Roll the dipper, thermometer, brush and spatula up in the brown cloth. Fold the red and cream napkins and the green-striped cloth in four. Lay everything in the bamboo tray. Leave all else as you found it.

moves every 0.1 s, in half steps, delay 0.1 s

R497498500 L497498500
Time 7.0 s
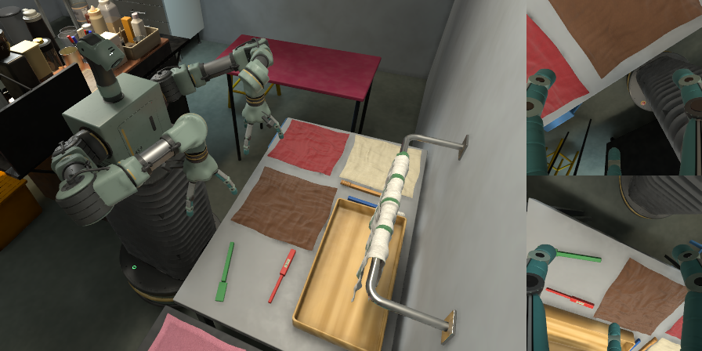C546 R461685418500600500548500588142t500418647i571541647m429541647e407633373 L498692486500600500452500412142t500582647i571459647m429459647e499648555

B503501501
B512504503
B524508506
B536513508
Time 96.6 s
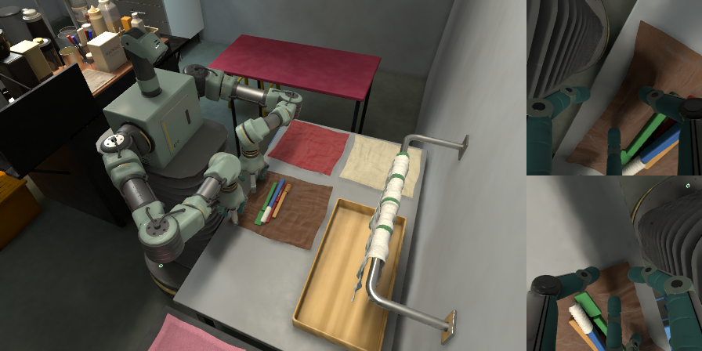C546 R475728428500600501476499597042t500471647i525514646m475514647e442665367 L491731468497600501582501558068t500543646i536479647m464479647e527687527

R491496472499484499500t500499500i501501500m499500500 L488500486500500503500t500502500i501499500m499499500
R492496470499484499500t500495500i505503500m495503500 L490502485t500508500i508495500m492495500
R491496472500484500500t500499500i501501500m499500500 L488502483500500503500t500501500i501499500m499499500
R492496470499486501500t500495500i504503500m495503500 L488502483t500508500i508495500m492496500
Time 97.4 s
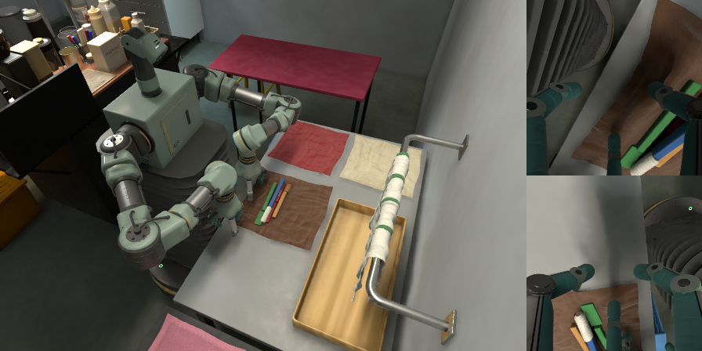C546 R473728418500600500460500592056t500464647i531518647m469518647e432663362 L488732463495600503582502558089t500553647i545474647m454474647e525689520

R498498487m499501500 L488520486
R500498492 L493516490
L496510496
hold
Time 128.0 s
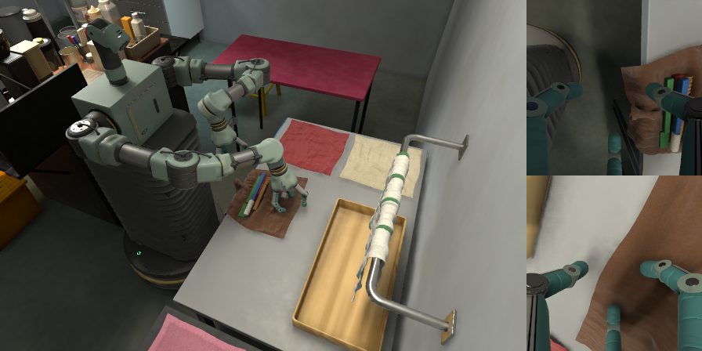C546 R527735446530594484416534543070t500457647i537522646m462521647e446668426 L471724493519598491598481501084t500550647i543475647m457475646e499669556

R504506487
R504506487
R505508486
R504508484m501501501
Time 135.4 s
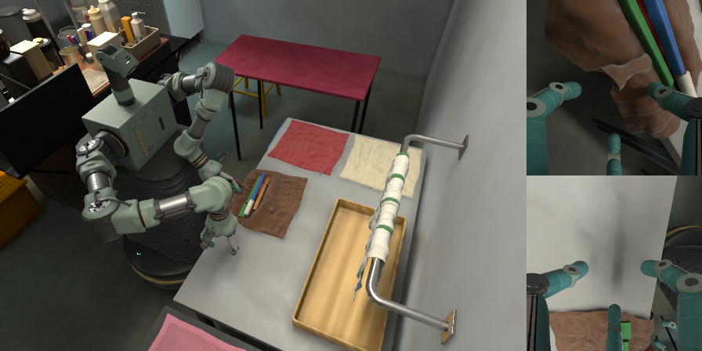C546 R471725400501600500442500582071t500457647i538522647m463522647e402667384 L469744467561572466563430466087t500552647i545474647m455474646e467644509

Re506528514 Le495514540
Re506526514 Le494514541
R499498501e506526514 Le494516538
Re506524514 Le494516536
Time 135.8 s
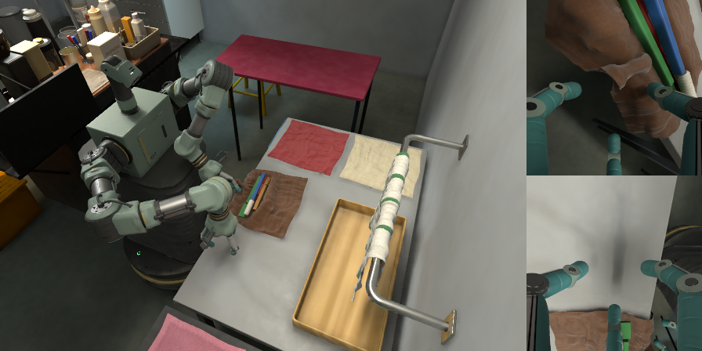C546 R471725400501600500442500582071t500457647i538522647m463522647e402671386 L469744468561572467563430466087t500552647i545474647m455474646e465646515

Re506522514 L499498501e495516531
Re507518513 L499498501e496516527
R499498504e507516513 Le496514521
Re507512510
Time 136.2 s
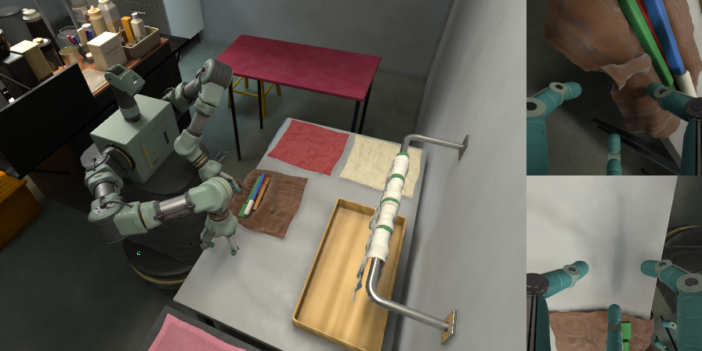C546 R471725400501600500442500582071t500457647i538522647m463522647e402674388 L469744468561572467563430466087t500552647i545474647m455474646e464648520

hold
L499500501
R499498501
hold
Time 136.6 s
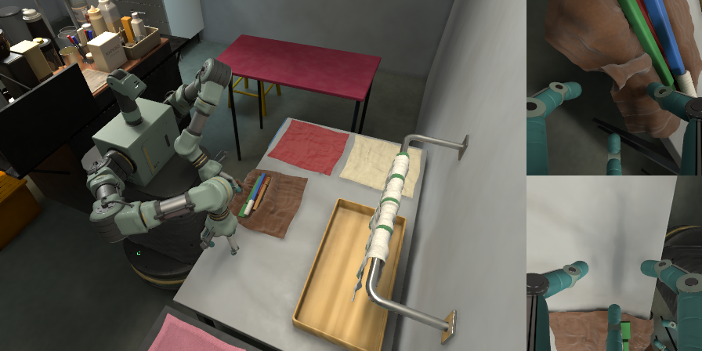C546 R471725400501600500442500582071t500457647i538522647m463522647e402676389 L469744468561572467563430466087t500552647i545474647m455474646e463649522

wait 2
L500498503
hold
Lt500502500i502500500m498499500
L499500504499500499500i502499500
L499502504497500497500
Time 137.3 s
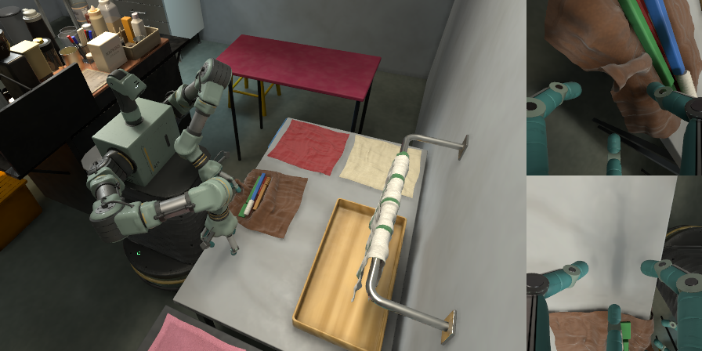C546 R471725400501600500442500582071t500457647i538522647m463522647e402676389 L469744467561572467563430466088t500552647i545474647m455474646e463649522

L499508507497498494500t500504500i503498500m497498500
L500512508496496490500t500502500i501499500m498499500
L499514510495496487500t500506500i505497500m495498500
L499514510494496486500t500501500i502499500m498499500
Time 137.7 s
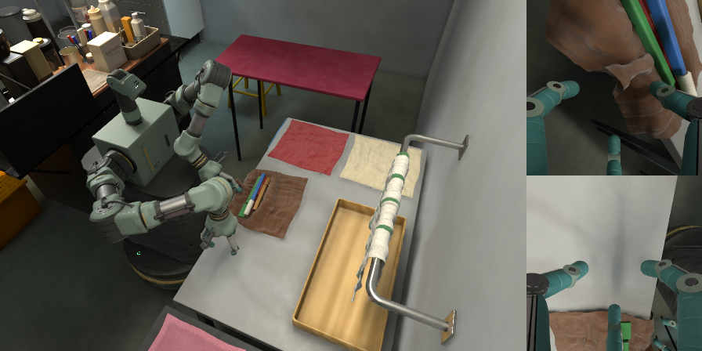C546 R471725400501600500442500582071t500457647i538522647m463522647e402676389 L469745468563570466562428467094t500555647i547473647m452472646e462650520

L499512510493496487500t500507500i506497500m494497500
L500512508493494487500t500501500i501500500m499499500
L500510508494494489500t500507500i507496500m494496500
L500508506494496489500t500501500i501500500m499500500
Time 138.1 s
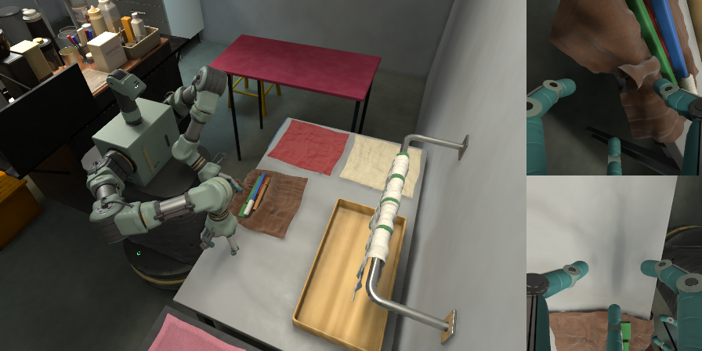C546 R471725400501600500442500582071t500457647i538522647m463522647e402676389 L469747469569564465557423471104t500560647i552470647m448470647e459652514

L500508506494496489500t500508500i507496500m493496500
L500506506493496487500t500502500i500500499m499500500
L500504506494496489500t500508500i507495500m493496500
L502504504496498490500t500502500i500499500m499500500
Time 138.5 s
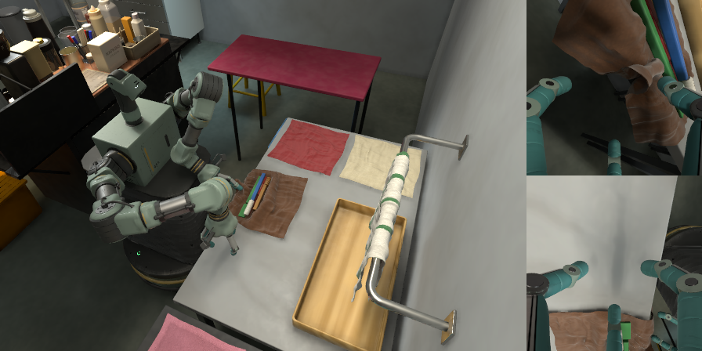C546 R471725400501600500442500582071t500457647i538522647m463522647e402676389 L469749470573558465553419475114t500566647i556468647m444468647e456654509

L503502503497500492500t500507499i508495500m493496500
L506502503497500492500t500503500i501500500m499500500
L508500500496500493500t500508500i508496500m493495500e504516493
L511500500496500493500t500503500i501500500m499499500e514520497
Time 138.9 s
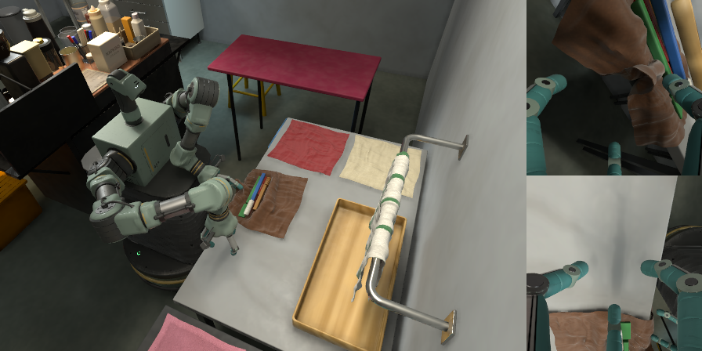C546 R471725400501600500442500582071t500457647i538522647m463522647e402676389 L470750470577554464549416477125t500571647i561464647m439465647e453655505

L515500495497500494500t500505500i506497500m494496500e520518502
L521500492
L528498488
L536498485i501499500
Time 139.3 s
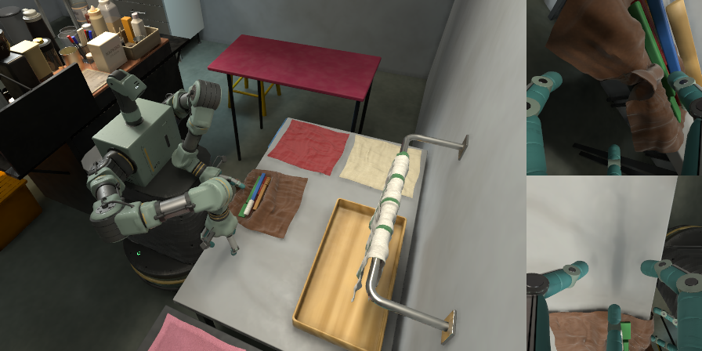C546 R471725400501600500442500582071t500457647i538522647m463522647e402676389 L472750469578550464546414479138t500577647i566462647m434462647e455658504

L539492485t500503500i502498500m497499500
L536484485501500501500t500501500i501499500m499499500
L528474488502500504500t500503500i503498500m497498500
L520466491502500507500
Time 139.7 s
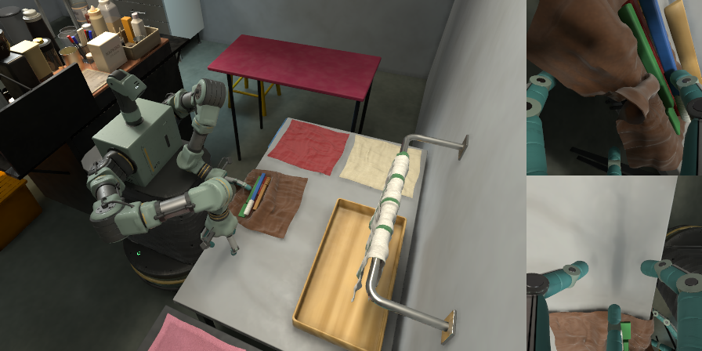C546 R471725400501600500442500582071t500457647i538522647m463522647e402676389 L478749467578550464546414479142t500580647i569460647m431460647e459658508

L513460495503500511500
L507456498505500513500
L506454500507500515500e517466563
L503452500509500517500e513468562
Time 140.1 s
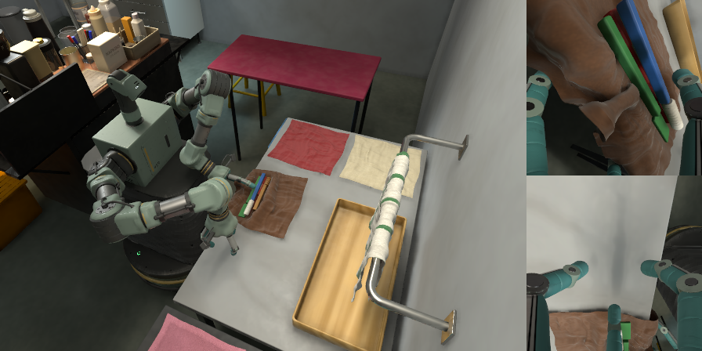C546 R471725400501600500442500582071t500457647i538522647m463522647e402676389 L481744465576555465550416477142t500582647i571459647m429459647e463654516

L503456500507500515500e510472556
L500462500505502513500e510480548
L500474503503500508500
hold
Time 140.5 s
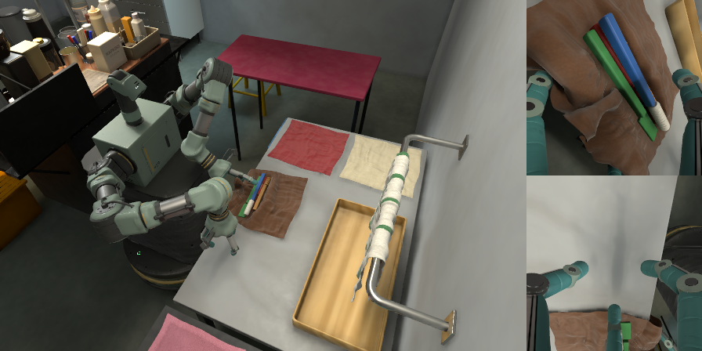C546 R471725400501600500442500582071t500457647i538522647m463522647e402676389 L482738465571563468557422474142t500582647i571459647m429459647e464649525

L499494501500500503500
L499496501
hold
hold
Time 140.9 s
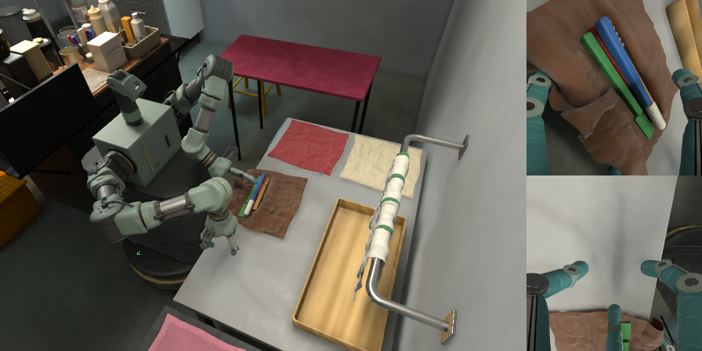C546 R471725400501600500442500582071t500457647i538522647m463522647e402676389 L481736465569564468559424473142t500582647i571459647m429459647e464648527

hold
hold
L502498504
hold
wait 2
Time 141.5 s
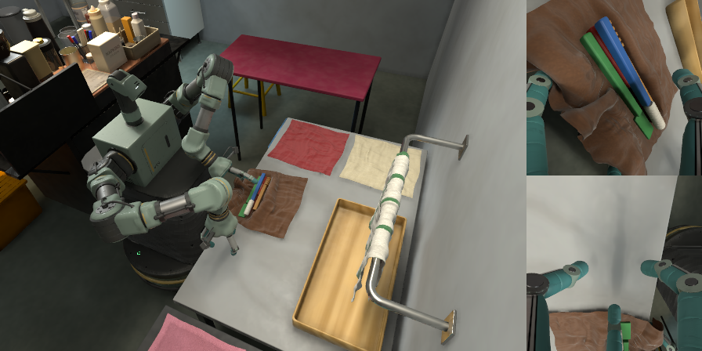C546 R471725400501600500442500582071t500457647i538522647m463522647e402676389 L482736465569564468559424473142t500582647i571459647m429459647e464648528

L499492504501500501500
L499484504502500504500
L502474504504500507500
L504466504506500511500
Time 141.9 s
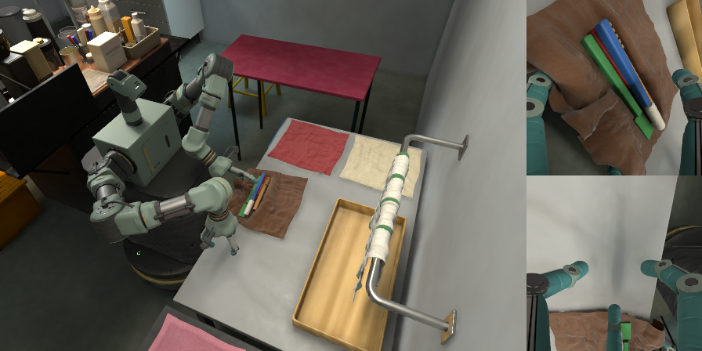C546 R471725400501600500442500582071t500457647i538522647m463522647e402676389 L482735465569565468560424473142t500582647i571459647m429459647e465648528

L506462503507500513500
L509460503506500514500
L511462500505500513500
L517462497505500513500
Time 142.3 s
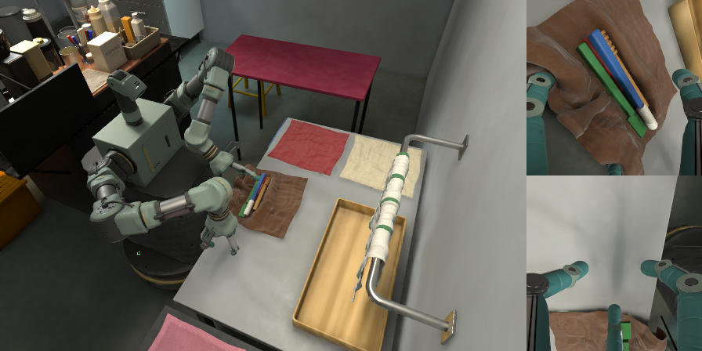C546 R471725400501600500442500582071t500457647i538522647m463522647e402676389 L483730466564571471565430470142t500582647i571459647m429459647e465645534

L521468495505500513500
L522472494503500511500
L524476492504500510500
L528480491503500508500e509504508
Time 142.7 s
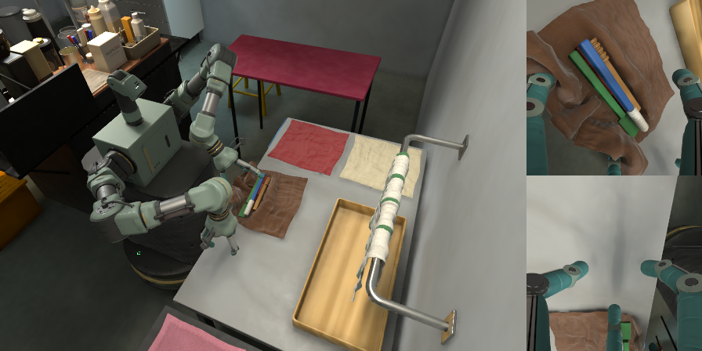C546 R471725400501600500442500582071t500457647i538522647m463522647e402676389 L486725465559576473569435468142t500582647i571459647m429459647e467645539

L531482488504500510500
L534486488503500508500
L529490489503500508500
L524494492503500506500
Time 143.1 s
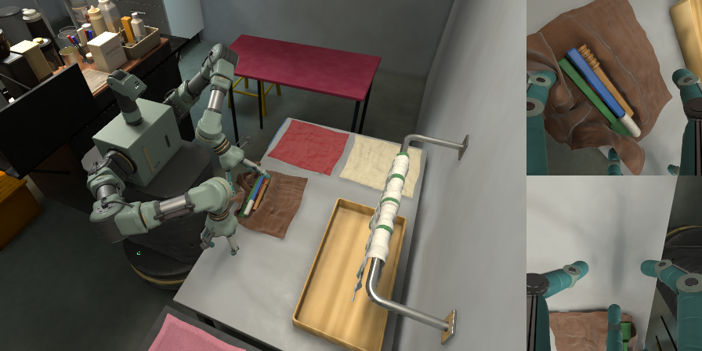C546 R471725400501600500442500582071t500457647i538522647m463522647e402676389 L491723462555580475572439467142t500582647i571459647m429459647e468645541

L515496495
hold
L501496501
hold
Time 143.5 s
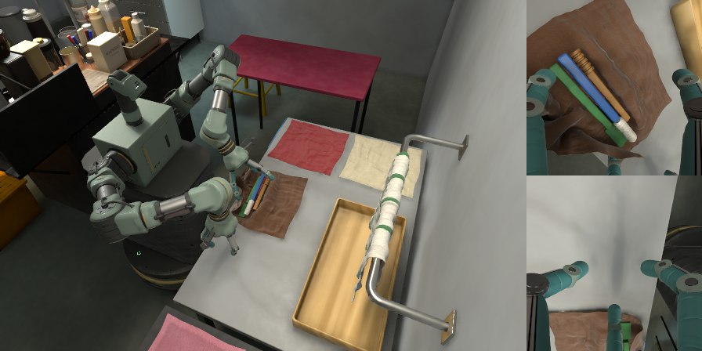C546 R471725400501600500442500582071t500457647i538522647m463522647e402676389 L493723461553581476574441466142t500582647i571459647m429459647e470647540

hold
hold
hold
hold
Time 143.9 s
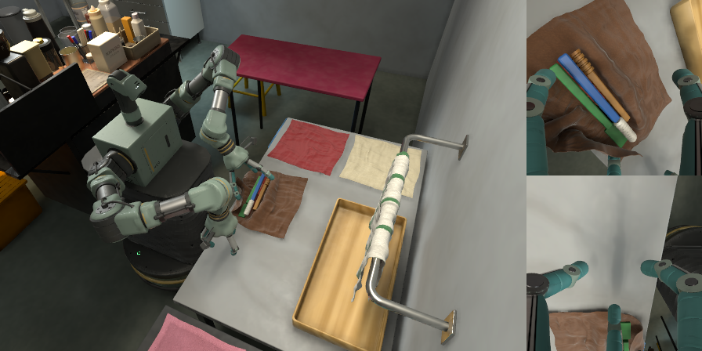C546 R471725400501600500442500582071t500457647i538522647m463522647e402676389 L493723462553581476574441466142t500582647i571459647m429459647e470647540

hold
hold
hold
hold
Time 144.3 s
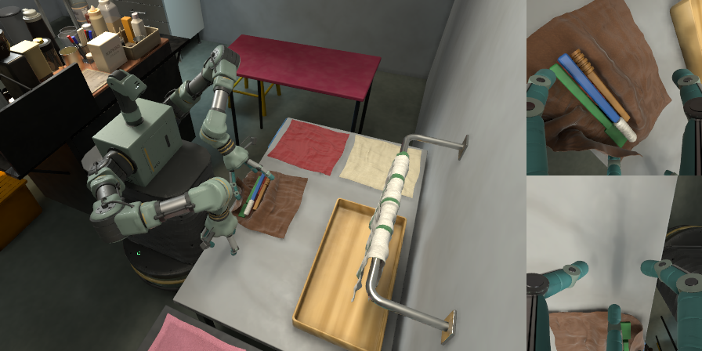C546 R471725400501600500442500582071t500457647i538522647m463522647e402676389 L493723462553581476574441466142t500582647i571459647m429459647e470647540

hold
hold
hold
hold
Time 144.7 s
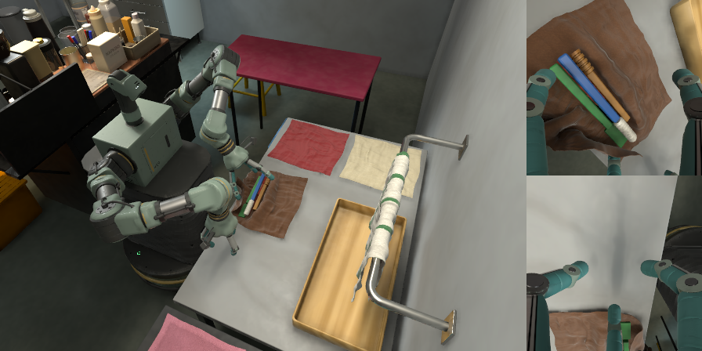C546 R471725400501600500442500582071t500457647i538522647m463522647e402676389 L493723462553581476574441466142t500582647i571459647m429459647e470647540

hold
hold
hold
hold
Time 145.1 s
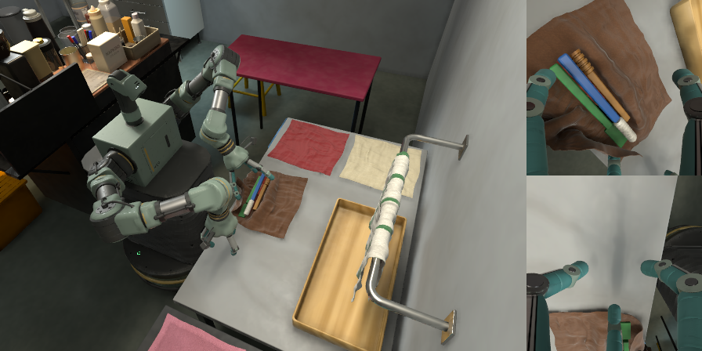C546 R471725400501600500442500582071t500457647i538522647m463522647e402676389 L493723462553581476574441466142t500582647i571459647m429459647e470647540

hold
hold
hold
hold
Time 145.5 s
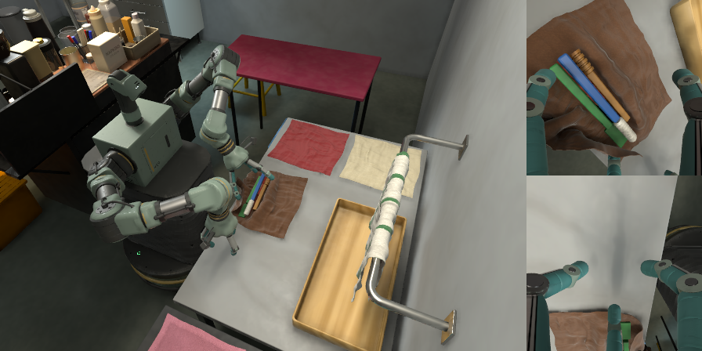C546 R471725400501600500442500582071t500457647i538522647m463522647e402676389 L493723462553581476574441466142t500582647i571459647m429459647e470647540

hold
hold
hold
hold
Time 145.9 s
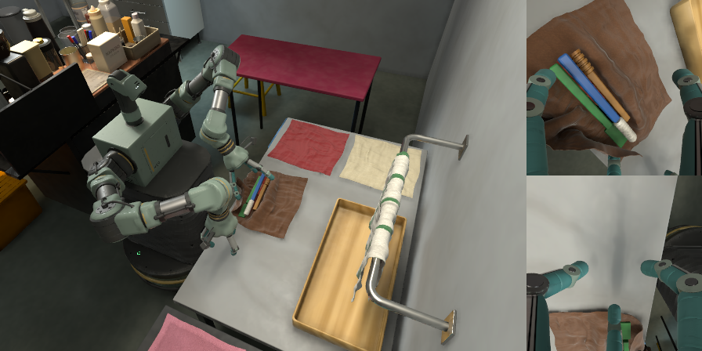C546 R471725400501600500442500582071t500457647i538522647m463522647e402676389 L493723462553581476574441466142t500582647i571459647m429459647e470647540

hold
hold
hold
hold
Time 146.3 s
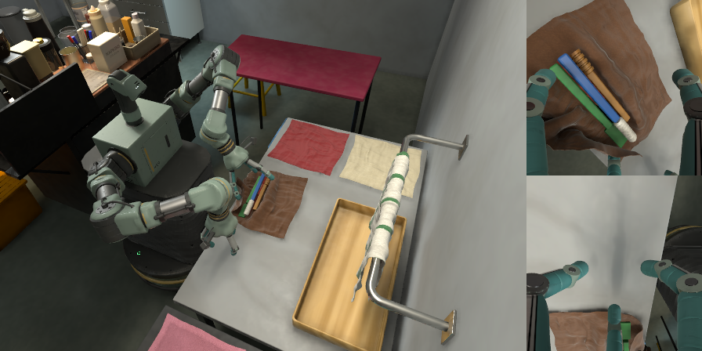C546 R471725400501600500442500582071t500457647i538522647m463522647e402676389 L493723462553581476574441466142t500582647i571459647m429459647e470647540

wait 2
R503494506501496501500t500501500i498499500
R507488507506492503500i499499500m501499500
R513482512509484503500t500505499i494497498m506496498
R517478517513478504500t500503500i497498500m503498500
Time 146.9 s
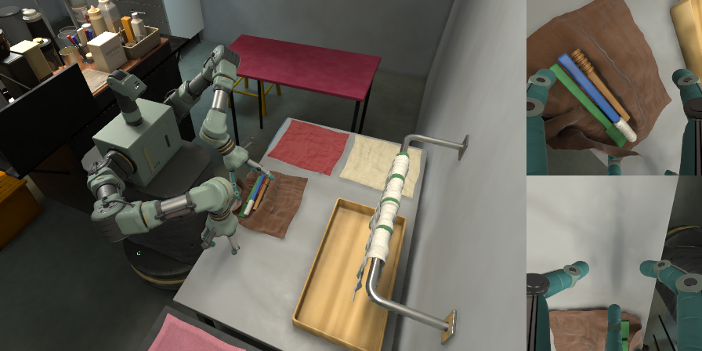C546 R472724400500600502440499580069t500458647i537521647m463521647e403676389 L493723461553581476574441466142t500582647i571459647m429459647e470647540

R522474523516470504500t500507499i490495498m509495498
R525470526520466505500t500502500i498499500m501499500
R526468530523462505500t500505499i494497499m506497499
R526470533524462506500t500510498i489494497m511494497
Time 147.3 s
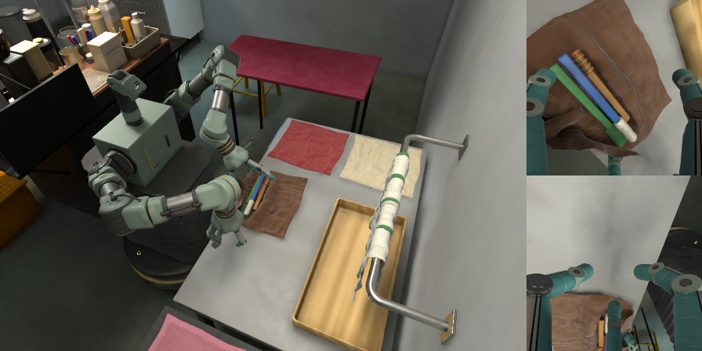C546 R475720404496599510429490569056t500463646i531518646m470517646e407674393 L493723462553581476574441466142t500582647i571459647m429459647e470647540

R525474538524462506500t500501500i498499500m502499500
R524476539523462505500t500506499i492495498m508496498
R522482540523460505500t500498501i504502502m496502502
R522484543523460505500t500501501i502501502m498501502
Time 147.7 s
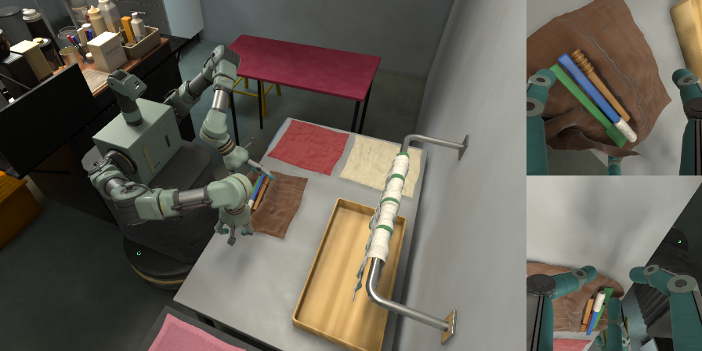C546 R480717409489597522416479551042t500469645i524514645m476514644e415672400 L493723462553581476574441466142t500582647i571459647m429459647e469647540

R521490548524462506500t500500501i499499501m501499501
R520494549526466505500t500501501i500500501m500500501
R518498553527472504500t500503500i495497499m505497499
R517500558528476502500t500508497i490494496m510494496
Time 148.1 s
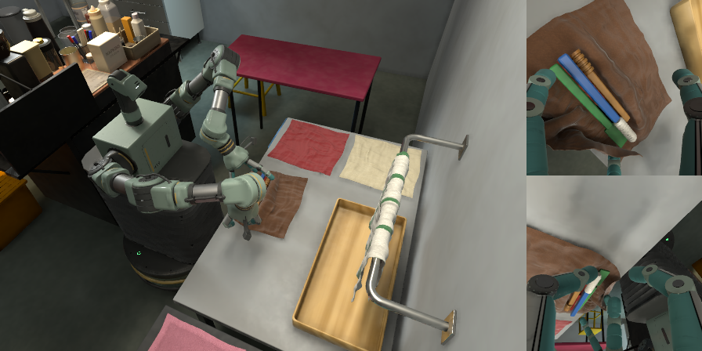C546 R483715417481593532409471529043t500469646i525514646m475514646e425672409 L493723462553581476574441466142t500582647i571459647m429459647e469647540

R516502565530478501500t500501500i498499500m502499500
R512502569530478501500t500504499i495497499m505497499
R508504571531478502500t500498502i503502502m497502502
R503506566530478503500t500503499i496498499m504498499
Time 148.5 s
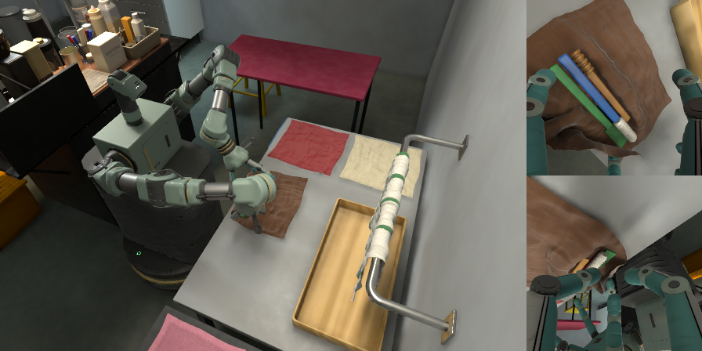C546 R486715427475586544407467512031t500474645i519511645m481511645e432676415 L493723462553581476574441466142t500582647i571459647m429459647e469647540

R499508559527480504500t500499501i501501501m499501501
R493512554523484502500t500501501i503502501m497502501
R486520547516490501500
R481530543
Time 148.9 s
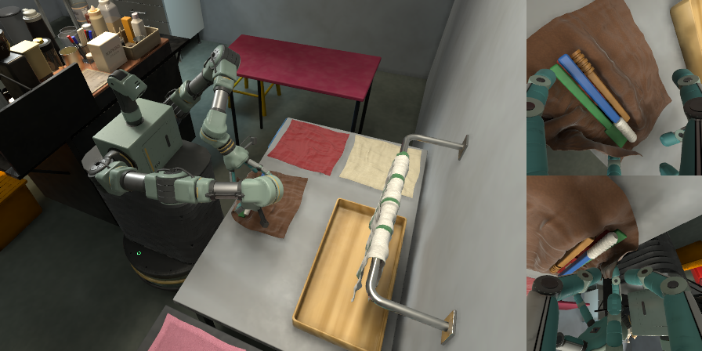C546 R486717436468579553407464497033t500474646i521512646m480512646e436679420 L493723462553581475574441466142t500582647i571459647m429459647e469647540

R478536535
R480536530
R482530522
R486524517
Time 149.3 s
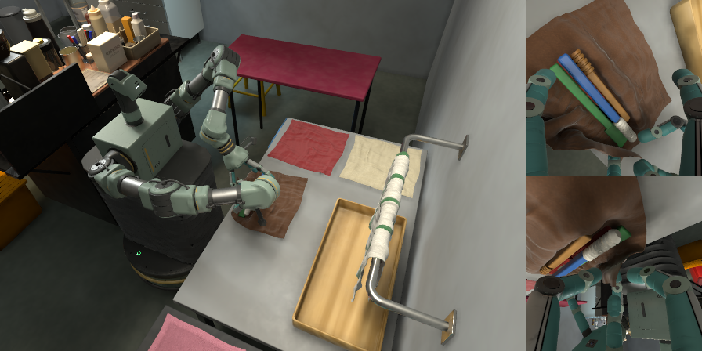C546 R483722441467577554407464495036t500474647i522513646m478513646e433683413 L493723462553581475574441466142t500582647i571459647m429459647e469647540

R490514510
R493506507
hold
hold
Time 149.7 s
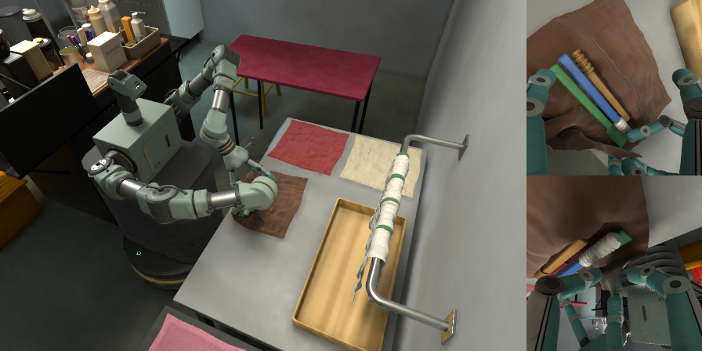C546 R482725443467577554407464495036t500474647i522513646m478513646e431685409 L493723462553581475574441466142t500582647i571459647m429459647e469647540

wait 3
R496500502
hold
hold
R496500502
hold
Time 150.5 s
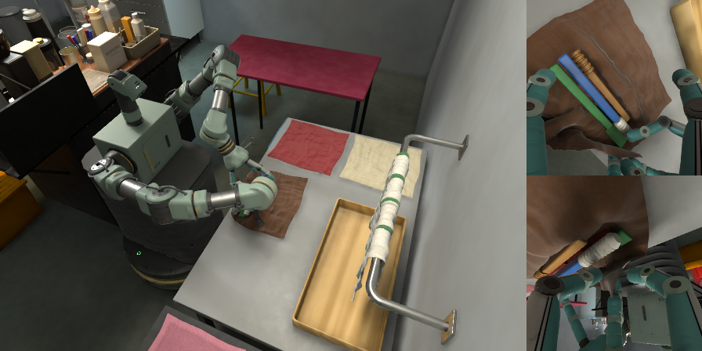C546 R482725443467577554407464495036t500474647i522513646m478513646e431685409 L493723462553581476574441466142t500582647i571459647m429459647e469647540

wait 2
Rt500505499i497498500m503498500
Ri496498500
Rt500505500i496498500m503498500
Rt500504500i496498500m504498500
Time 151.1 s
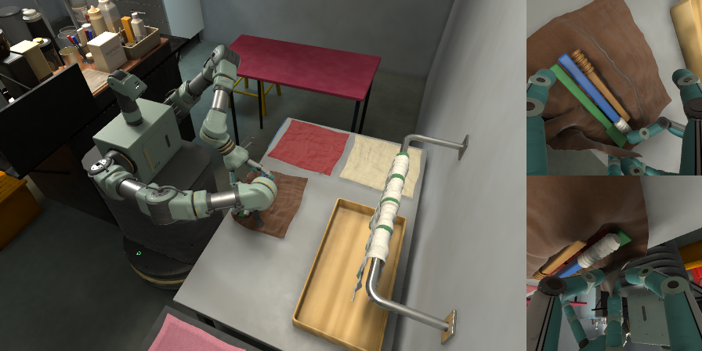C546 R482726443467577554407464495029t500478646i520512646m480512646e431685408 L493723462553581476574441466142t500582647i571459647m429459647e469647540

Rt500504500i496498500m503498500
Rt500505500i496497500m504498500
Rt500504500i496497500m504498500
Rt500504500i496497500m504498500
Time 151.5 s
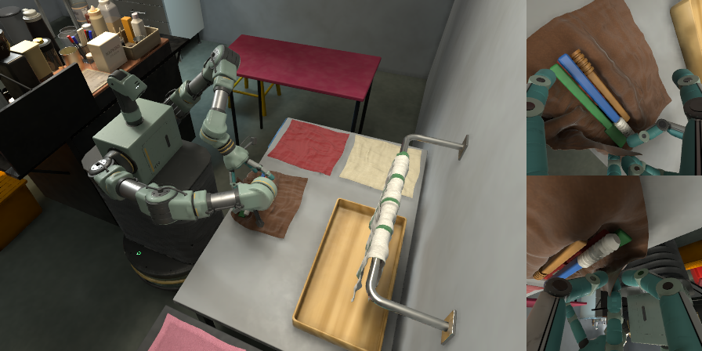C546 R482726443467577554407464495020t500484646i516509647m484510646e431685408 L493723462553581476574441466142t500582647i571459647m429459647e469647540

Rt500504500i496498500m504498500
Rt500504500i496498500m504498500
Rt500504500i496498500m504498500
Rt500504500i496497500m504497500
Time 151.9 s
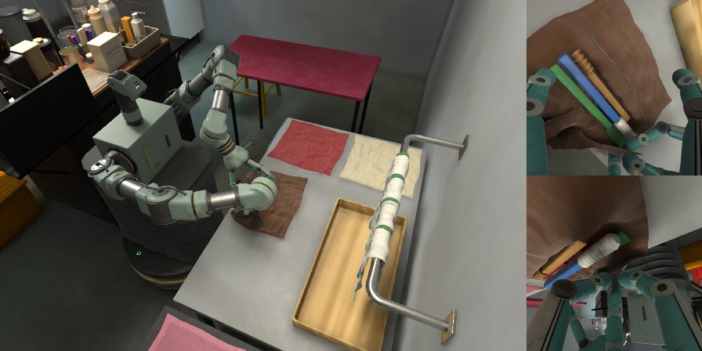C546 R482726443467577554407464495010t500488646i512507647m488507646e431685408 L493723462553581476574441466142t500582647i571459647m429459647e469647540

Rt500504500i496497500m504497500
Rt500504500i495497500m504497500
Rt500505500i495497500m504497500
Rt500506500i494496500m505497500
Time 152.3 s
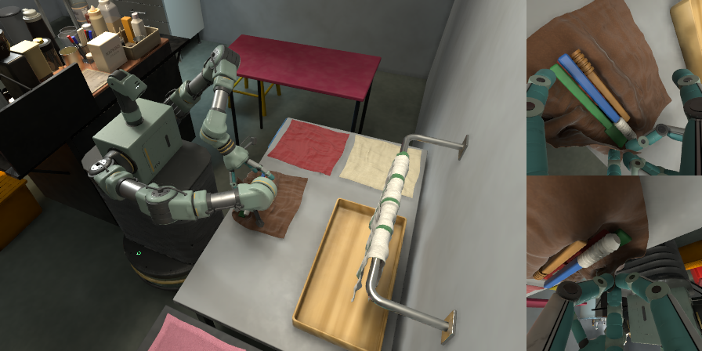C546 R482726443467577554407464495003t500491647i508505648m492505647e431685408 L493723462553581476574441466142t500582647i571459647m429459647e469647540

Rt500502499i494495499m505496500
Ri493495498m506496499
Rt500504498i495496497
Rt500510496i491494494m506496495
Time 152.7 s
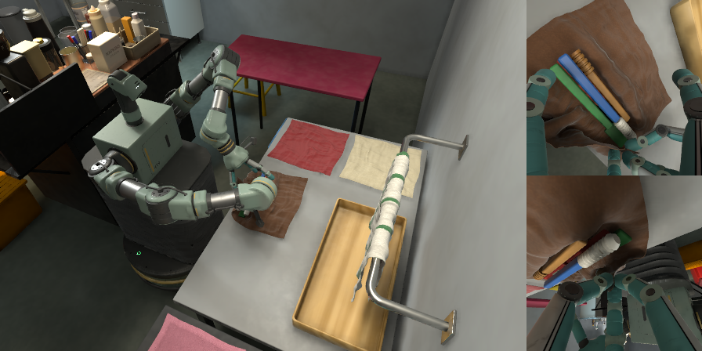C546 R482726443467577554407464495000t500490648i506504649m494504649e431685409 L493723462553581476574441466142t500582647i571459647m429459647e469647540

Rt500514494i487492491m510493492
Rt500513494
Rm510492493
Ri488491492
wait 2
R496496502t500515492i483488488m514490490 L497494506m501501500
R497496500497502500500t500518490i480486485m518488487 L495492511i499501500
R497494497494504497500 L491488519t500495501i494504502m506504502
R497492494491506497500 L487486526t500497500i498502500m502501500
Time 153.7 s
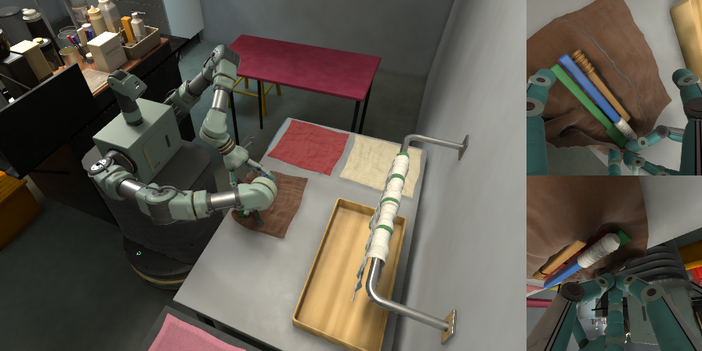C546 R482725442467577554407464495000t500492648i505505649m495505648e431685408 L493722462553581476574441466142t500582647i571459647m430459647e469646541

R497490492489508497500 L484482532t500496501i496503502m505503502
R497490489487508496500 L484480537t500499499i500500499m500500499
R498490487484510496500 L487482537500500503500t500499500i498501500m501501500
R500492486484510496500 L491486538502500504500t500495501i493504502m507504502
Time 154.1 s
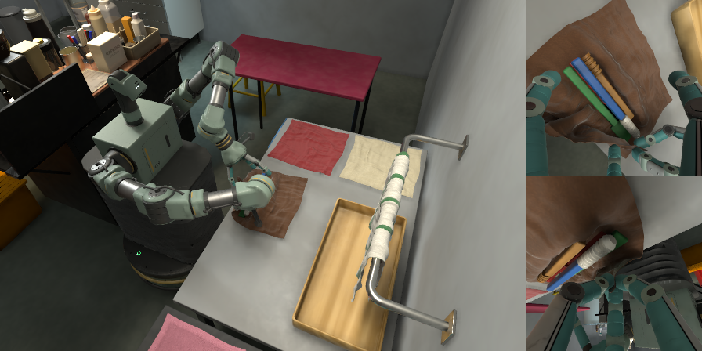C546 R482725441471581551406465501000t500492648i505505649m495505648e429683407 L491720466553581475573441466138t500577648i567462648m434462648e468644545

R501492487484510496500 L492490537503498508500t500496500i498501499m502501499
R501494487484510496500 L495490537503498508500t500497499
R501494487484510496500 L494490536503496511500t500498499i501499498m499499498
R501494487484510496500 L495490537503496511500t500498499i498500499m501501499
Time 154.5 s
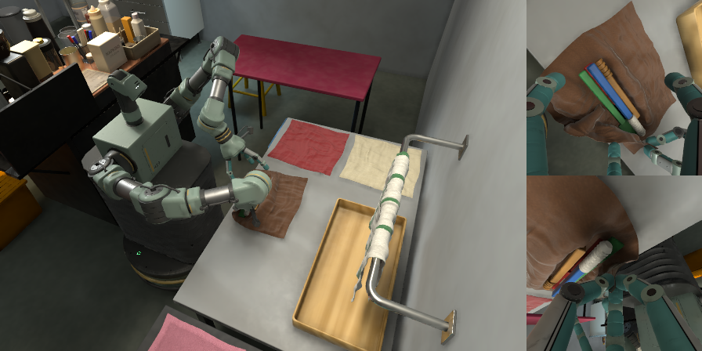C546 R483724438475585546406468509000t500492648i505505649m495505648e427681406 L490718472551583476576444466129t500573647i563464648m437464648e469643551

R503496489489510497500 L495492534503496511500t500497500i497501500m503502500
R503498489490510499500 L498492534503496511500t500496500i497502500m503502500
R504500487493510499500 L498494534503496511500i497502500m503502500
R505500486493510499500 L499492533503498511500t500493500i493504500m503502500
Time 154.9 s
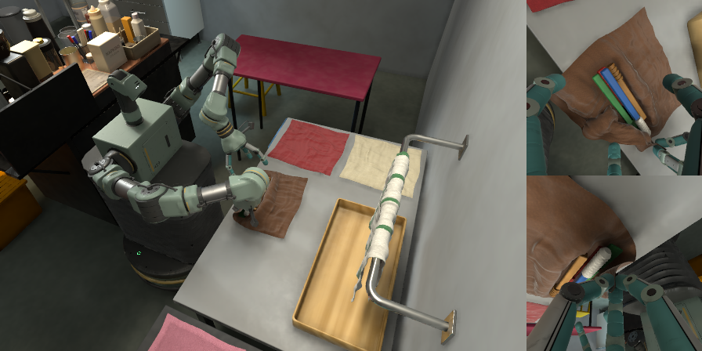C546 R483724436479589541406470516000t500492648i505505649m495505648e426679406 L489717478546586479580449467125t500570647i561464647m439465647e470643556

R507502487493510499500 L499494533503498511500t500493500i497502500m503502500
R507502487493510499500 L499494533503498511500i494504500m507504500
R508504488492510500500 L502494532505496513500t500494500i497502500m504502500
R510504487494510500500 L504494531505496513500t500497500i497502500m506503500
